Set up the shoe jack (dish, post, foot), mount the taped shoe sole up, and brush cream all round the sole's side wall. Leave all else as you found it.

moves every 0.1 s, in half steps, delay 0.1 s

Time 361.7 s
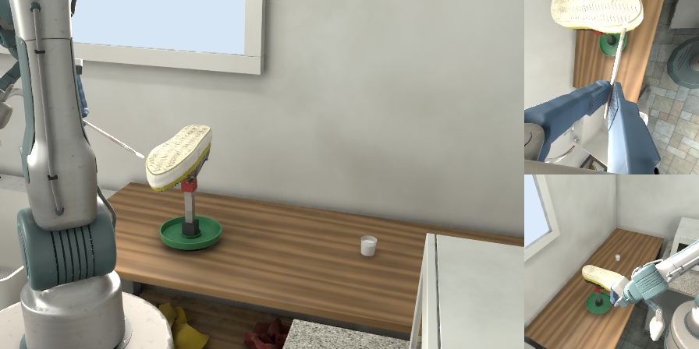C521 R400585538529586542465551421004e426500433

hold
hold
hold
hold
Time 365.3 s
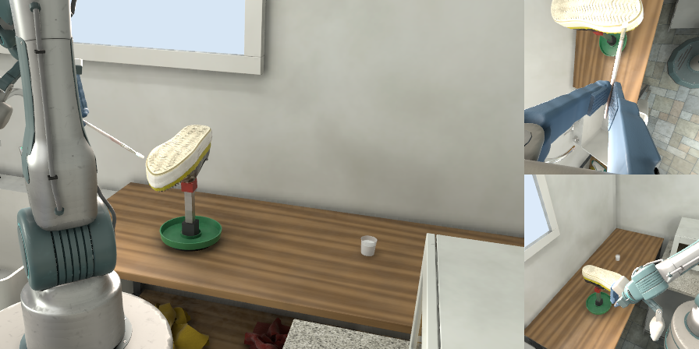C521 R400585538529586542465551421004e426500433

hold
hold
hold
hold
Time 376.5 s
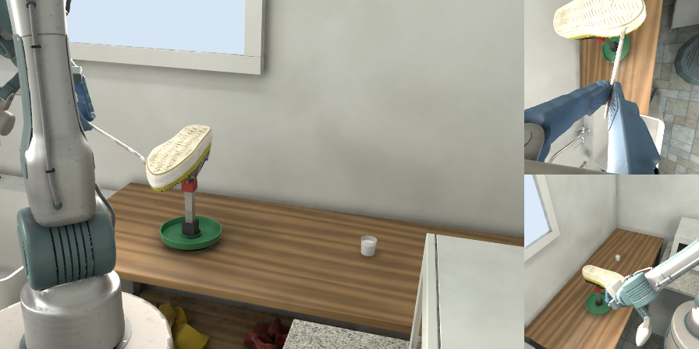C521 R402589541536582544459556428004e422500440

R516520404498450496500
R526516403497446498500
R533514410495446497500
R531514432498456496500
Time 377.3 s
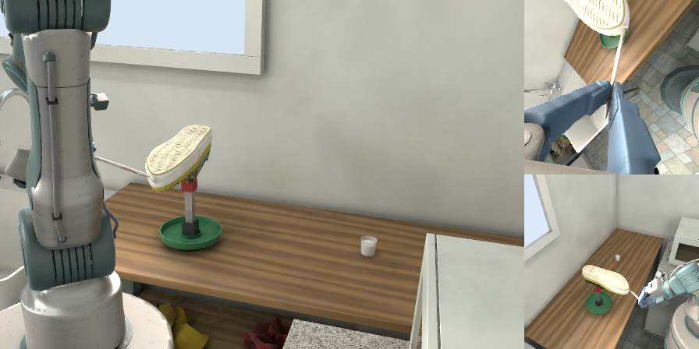C521 R411597513510582557508556418004e443507399

R471500553499536502500
R463490576501548503500
R465482589502554504500
R476476594505554503500
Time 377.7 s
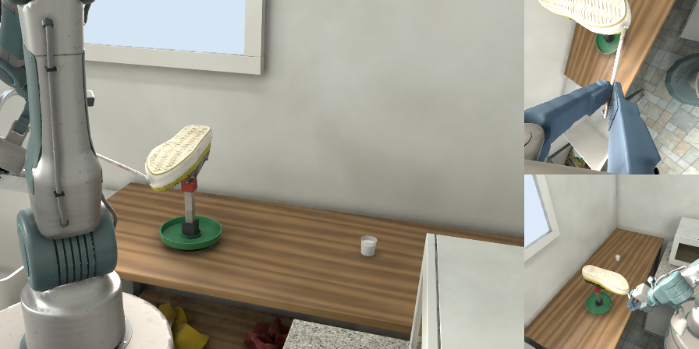C521 R405597525524583550482555418004e436501417

R485476590505546503500
R486486562503530502500
R483494530502514501500
R485490502503502499500
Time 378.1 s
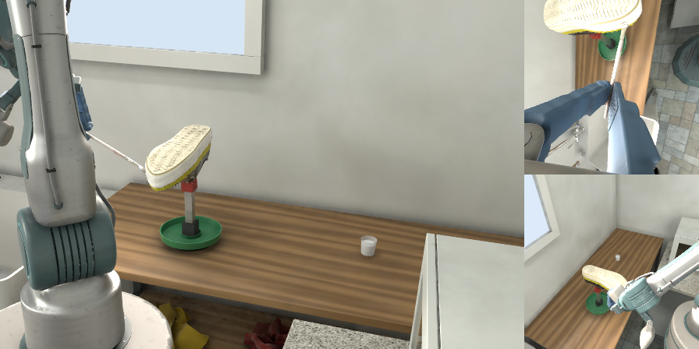C521 R401594542536583542458555428004e422500440

R489480488503496499500
R493470481500494500500
R498464480500492500500
R500468481500494500500
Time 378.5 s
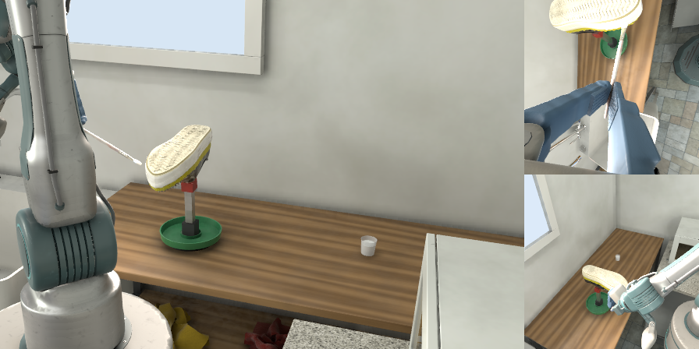C521 R398589540536583544460556427004e422500439

R502476485500496500500
hold
hold
R499498497
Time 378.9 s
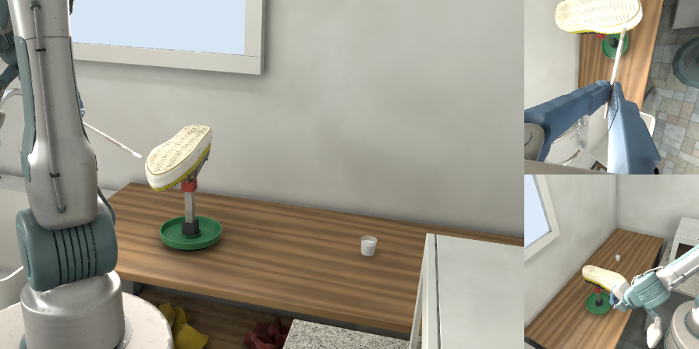C521 R399586538534583545462556426004e425500435

hold
hold
hold
R503496495
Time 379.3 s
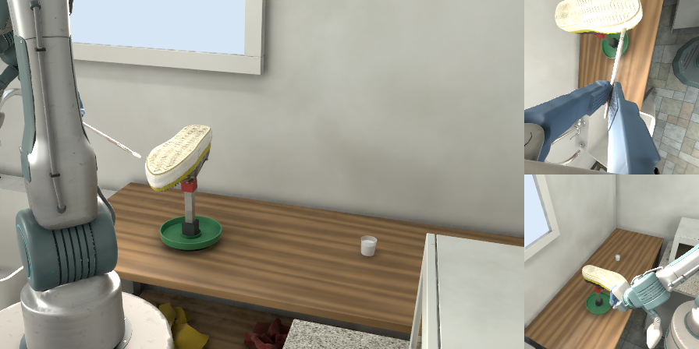C521 R398586538534583545462556426004e425500435

R504496493
hold
hold
hold
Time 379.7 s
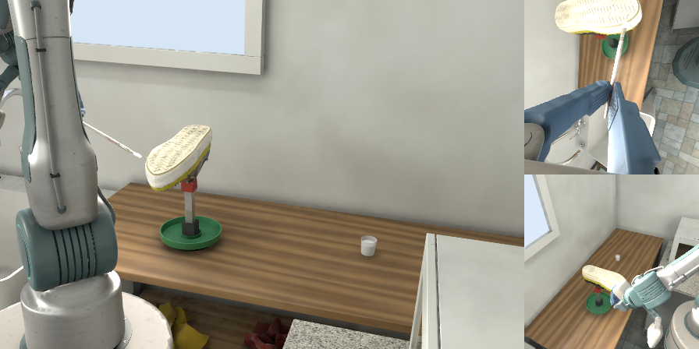C521 R399585538534583545462556426004e425500435

hold
hold
hold
hold
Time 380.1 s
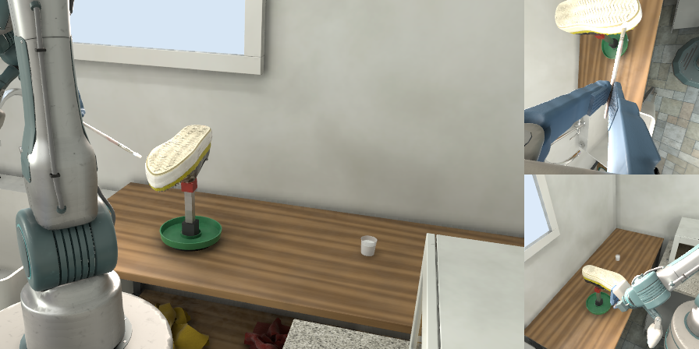C521 R399585538534583545462556426004e425500435

hold
hold
hold
hold
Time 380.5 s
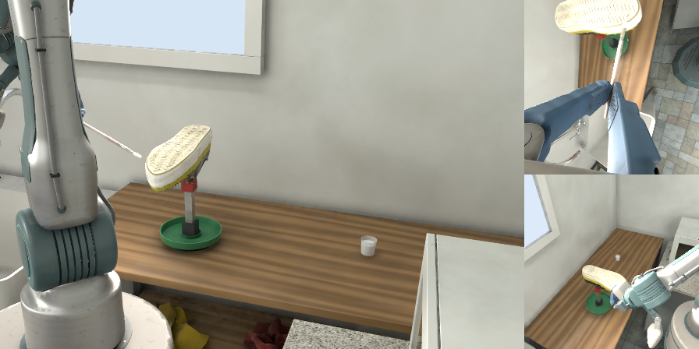C521 R399585538534583545462556426004e425500435

hold
hold
hold
hold
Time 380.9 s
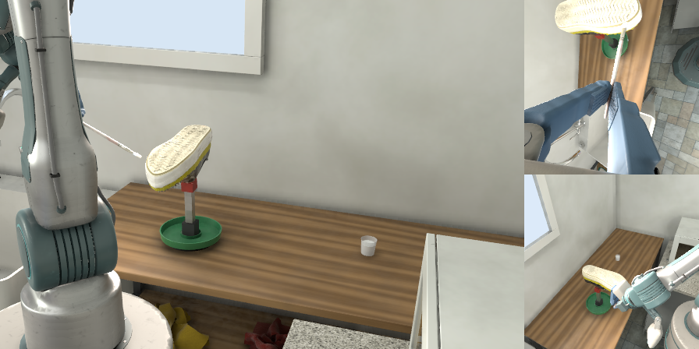C521 R399585538534583545462556426004e425500435

hold
hold
hold
hold
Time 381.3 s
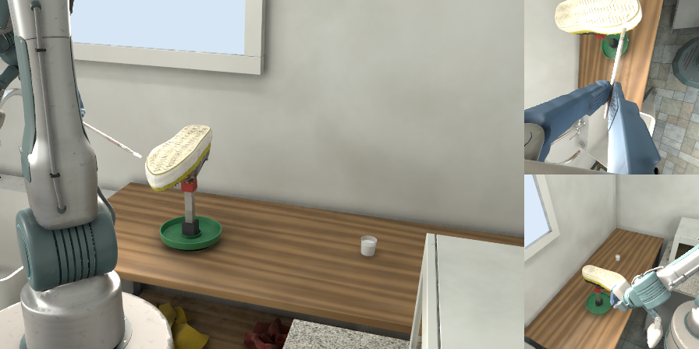C521 R399585538534583545462556426004e425500435

hold
hold
hold
hold
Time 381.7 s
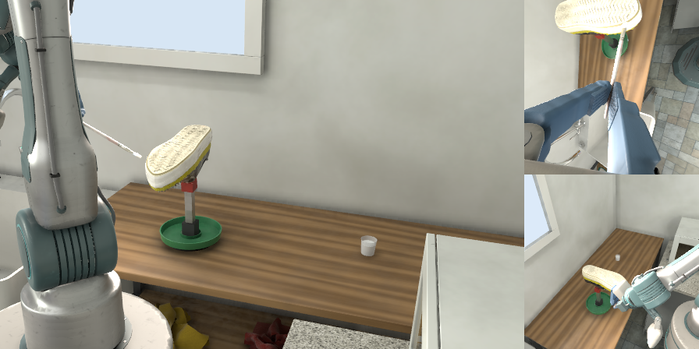C521 R399585538534583545462556426004e425500435

hold
hold
hold
hold
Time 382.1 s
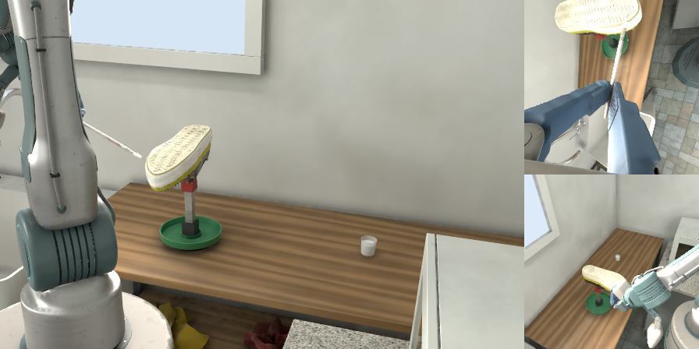C521 R399585538534583545462556426004e425500435

hold
hold
hold
hold
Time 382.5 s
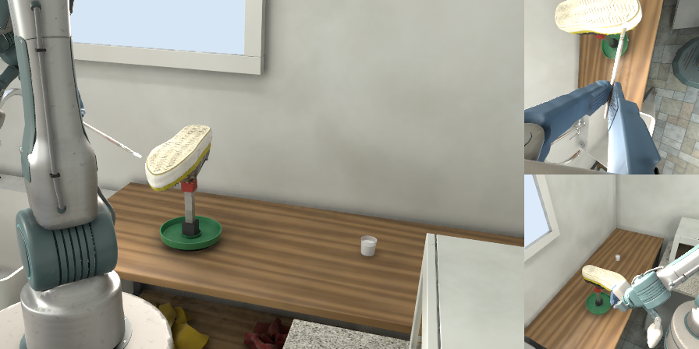C521 R399585538534583545462556426004e425500435

hold
hold
hold
hold
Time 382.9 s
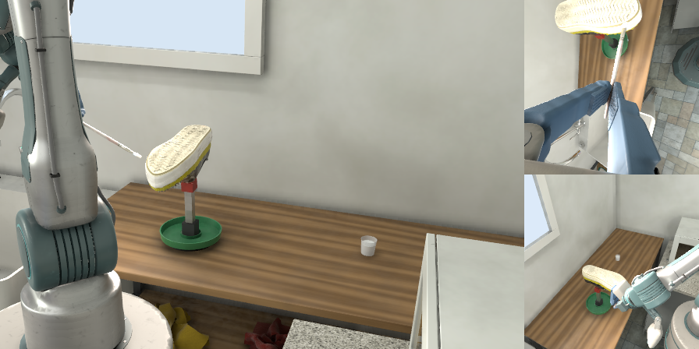C521 R399585538534583545462556426004e425500435

hold
hold
hold
hold
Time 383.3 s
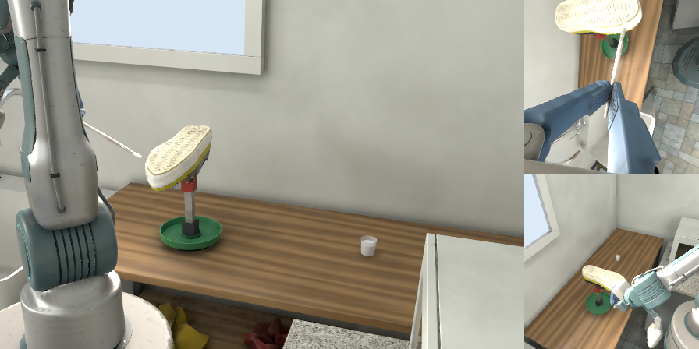C521 R399585538534583545462556426004e425500435

hold
hold
hold
hold
